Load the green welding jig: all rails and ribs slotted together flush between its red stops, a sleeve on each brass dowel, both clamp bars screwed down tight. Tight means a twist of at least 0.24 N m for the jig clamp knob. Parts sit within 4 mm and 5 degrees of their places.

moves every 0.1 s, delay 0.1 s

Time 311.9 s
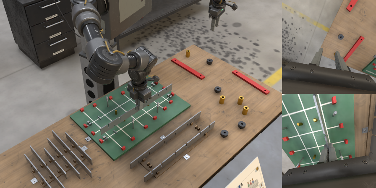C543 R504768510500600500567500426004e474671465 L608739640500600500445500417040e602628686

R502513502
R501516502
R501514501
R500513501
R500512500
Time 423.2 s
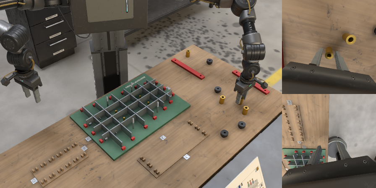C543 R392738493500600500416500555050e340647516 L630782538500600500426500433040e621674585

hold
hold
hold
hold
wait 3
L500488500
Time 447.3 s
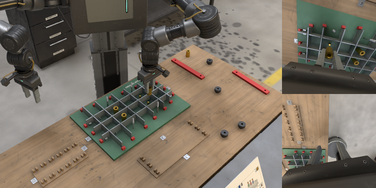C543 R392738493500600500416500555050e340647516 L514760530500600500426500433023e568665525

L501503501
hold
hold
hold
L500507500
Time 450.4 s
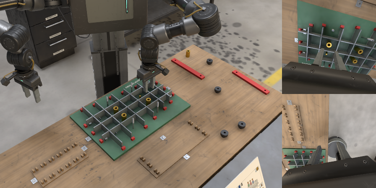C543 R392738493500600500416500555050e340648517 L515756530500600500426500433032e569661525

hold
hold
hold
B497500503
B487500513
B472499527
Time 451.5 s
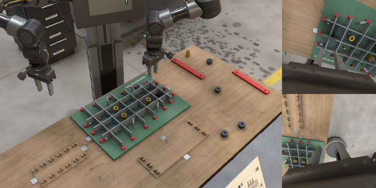C543 R407738508500600500408500539050e353648522 L522755566500600500439500421032e576660575

L499500498 B446497550
B456498542
B468499528
L500501497 B483499514
R499502497
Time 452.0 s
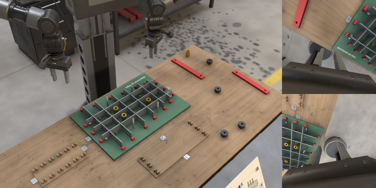C543 R417737524500600500403500524050e361648528 L522754598500600499451499413032e575660610

hold
hold
hold
R500498503
L500499502
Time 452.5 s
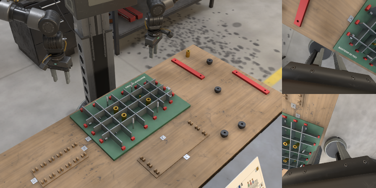C543 R417738523500600500403500524050e360648528 L522755597500600500451500413032e575660610

hold
hold
hold
R500500501500501500500
R500499502500500500500 L500499501500500500508 B500500500
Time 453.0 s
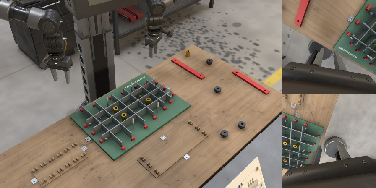C543 R417738523500600500403500524050e360648528 L522755597500600500451500413032e575660610

R500499501 L506500505500501500500
L515501511500503500500
L529501522500505500500
L543501533500507500500
L553501541500509500500
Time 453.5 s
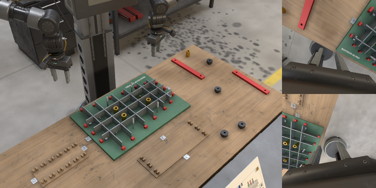C543 R417738523500600500403500524050e360648528 L529755603500600500447500415040e584661620

L556501545500509500500e544500570
L555501544500509500500e539499576
L555501543500509500500e532501582
L554501542500510500500e525501586
L552502541500509500500e516504584
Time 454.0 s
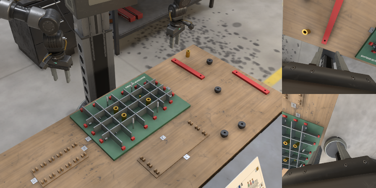C543 R417738523500600500403500524050e360648528 L557756624500600500434500424040e603661660

L544506535500508500500
L535512527500506499500
L522515517500504499500
L510515507
L503510501
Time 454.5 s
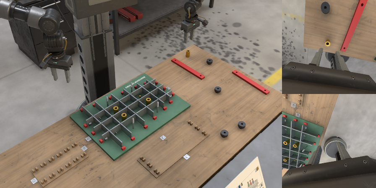C543 R417738523500600500403500524050e360648528 L574761638500600499427499432040e605665684

hold
hold
L500501500500500500500
L501509500
L501519499
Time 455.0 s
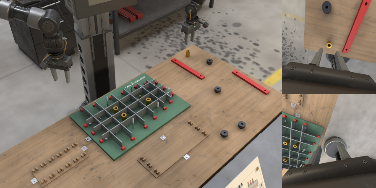C543 R417738523500600500403500524050e360648528 L575763638500600500426500432040e605667683

L502529499
L502533498
L502531499
L501526500
L500519500e499508494
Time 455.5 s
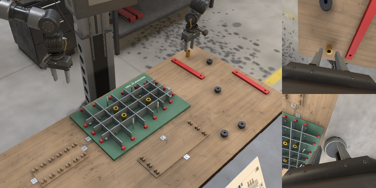C543 R417738523500600500403500524050e360648528 L576777638500600500427500432040e605675680

L499512500
L500506499
hold
hold
L500499501500500500460
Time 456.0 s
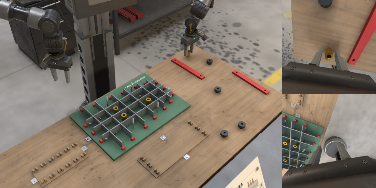C543 R417738523500600500403500524050e360648528 L576782638500600500426500432040e605676678

hold
hold
hold
hold
R500500500
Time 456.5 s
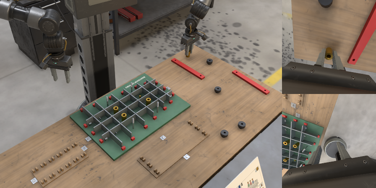C543 R417738523500600500403500524050e360648528 L576782638500600500426500432023e605676678

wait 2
L500488500
L500474500
L499453499
L496441495
Re500501500 L485447480e500470478
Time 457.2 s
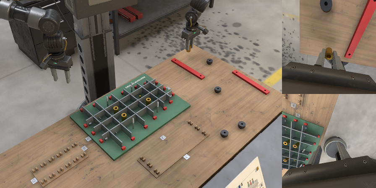C543 R417738523500600500403500524050e360648528 L575765637500600499426499432023e605668682

L472465463e497477446
L462482448e492484423
L458493442e485492418
L457499441e477496418
L456500443
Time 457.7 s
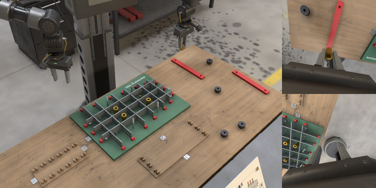C543 R417738522500600500403500524050e360648528 L558756613500600500426501432023e600661648

L457499444
L458499444
L458499443
L457500443e457500446
L457499443e453500450
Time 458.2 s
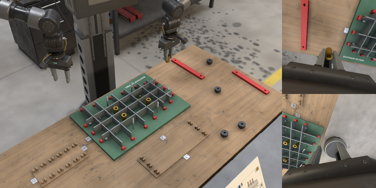C543 R417738523500600500403500524050e360648528 L537756585500600500426500432023e581661616

L458499443e450499454
L458499443e450501459
L458498442
L459500445
L462501449
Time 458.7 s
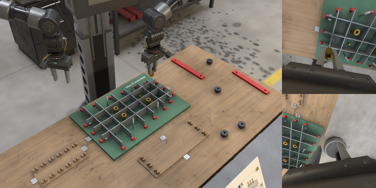C543 R417738523500600500403500524050e360648528 L515756556500600501426500432023e554662595

L468505457
L476510466
L487513480
L496513492
L501508499
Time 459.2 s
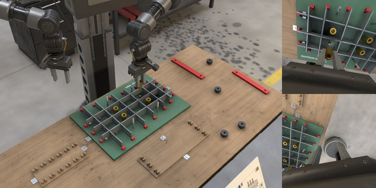C543 R417738523500600500403500524050e360648528 L504761541500600500426500432023e536667588

hold
hold
hold
hold
L501508500
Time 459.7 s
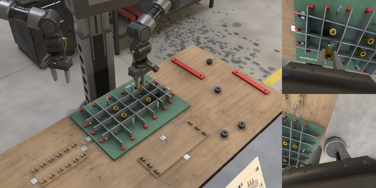C543 R417738523500600500403500524050e360648528 L504761541500600500426500432023e536668588

L501516499
L501523499
L501523499
L501521500
L501517500
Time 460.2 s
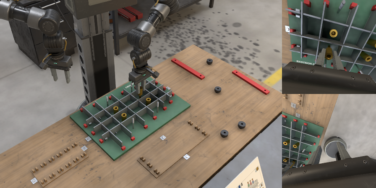C543 R417738523500600500403500524050e360648528 L505771541500600500426500432023e533675588

L501514500
L500513500
L500512500
L500509500
L501504500
